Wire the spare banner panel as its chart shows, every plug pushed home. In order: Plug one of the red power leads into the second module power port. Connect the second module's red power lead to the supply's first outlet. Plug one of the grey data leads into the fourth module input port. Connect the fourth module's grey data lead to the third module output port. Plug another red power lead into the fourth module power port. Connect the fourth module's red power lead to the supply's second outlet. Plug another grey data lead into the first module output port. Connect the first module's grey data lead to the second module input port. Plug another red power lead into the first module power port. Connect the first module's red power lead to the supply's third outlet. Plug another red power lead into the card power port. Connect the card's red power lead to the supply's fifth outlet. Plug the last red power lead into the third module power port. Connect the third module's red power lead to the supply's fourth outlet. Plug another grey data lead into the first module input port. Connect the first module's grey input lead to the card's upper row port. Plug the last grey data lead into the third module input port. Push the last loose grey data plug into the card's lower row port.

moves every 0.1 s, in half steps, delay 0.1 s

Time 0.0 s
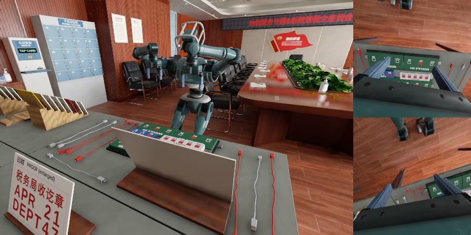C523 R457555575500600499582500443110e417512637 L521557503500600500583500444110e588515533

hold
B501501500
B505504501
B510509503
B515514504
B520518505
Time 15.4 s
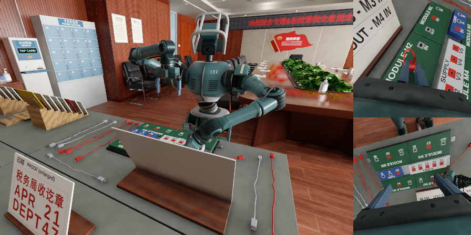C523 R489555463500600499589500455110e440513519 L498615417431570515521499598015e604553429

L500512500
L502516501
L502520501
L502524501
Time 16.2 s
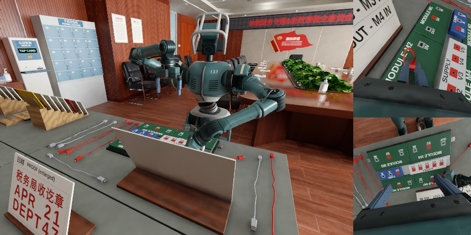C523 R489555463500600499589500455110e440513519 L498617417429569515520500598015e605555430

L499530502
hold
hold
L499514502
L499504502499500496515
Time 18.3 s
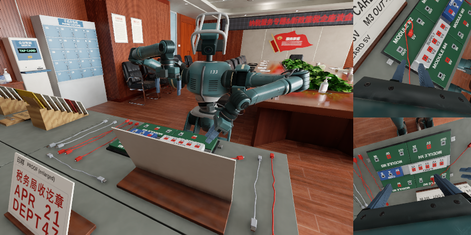C523 R489555463500600499589500455110e440513519 L540595418461591515507487599033e630531437

L628536526500478425500e494466506
L618552523497478426500
L597566519494478431500e465504485
L579570516491480439500e463528478
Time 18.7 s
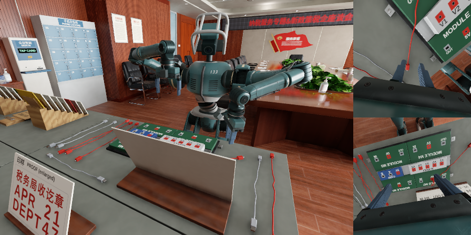C523 R488555463500600499589500455110e440513519 L565603423508599512484489598033e628528437

L553558512492486456500e468536480
L533540508496492472500e473526486
L516520503498496485500
hold
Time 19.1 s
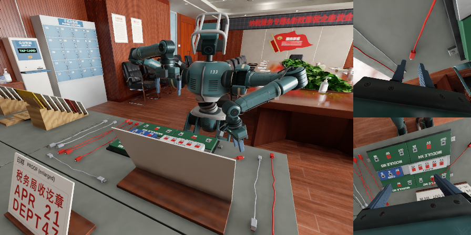C523 R489555463500600499589500455110e440513519 L575614425535593510474499596033e623533433

hold
hold
L500506500502502494500
L502514501503502484500
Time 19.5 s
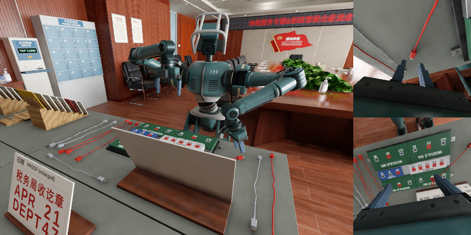C523 R489555463500600499589500455110e440513519 L575614425537592510474500597033e621533433

L506524502506504473500
L508530502509506465500
L507534504510506461500
L505534504507506462500
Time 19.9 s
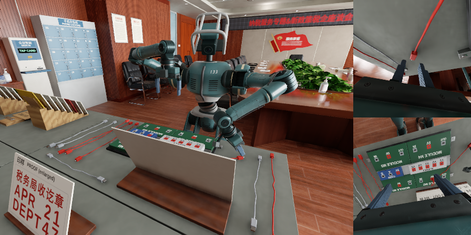C523 R488555463500600499589500455110e440513519 L577621426561578514478500597033e608537430

L504530501506506473500
L504526501503504482500
L502518501
L500512500501500498467
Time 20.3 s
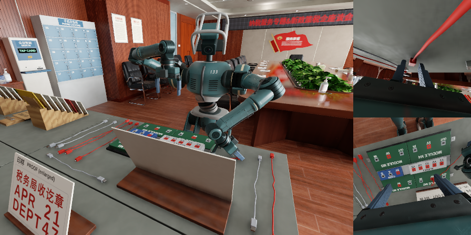C523 R489555463500600499589500455110e440513519 L577625426570570514480500598033e598543429

L501506498
hold
hold
hold
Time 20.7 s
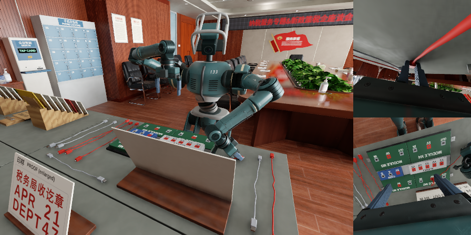C523 R488555463500600499589500455110e440513519 L577626426569570515480500598015e598543429

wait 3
L500494500
L498482501499500504500
L491464502496500513500
L485448502492500525500
